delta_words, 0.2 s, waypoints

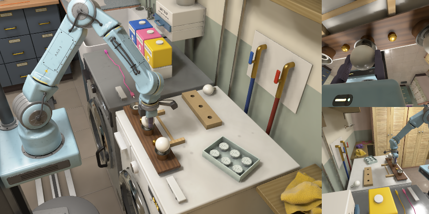R -43 784 905, -1 100 1, 35 1 -94, 52. Base. Camera 883, 0 61 79, 100 0 0

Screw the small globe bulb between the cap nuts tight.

R left 11 down 4 near 2 tipnear 1 cw 24 close 5 B500500500
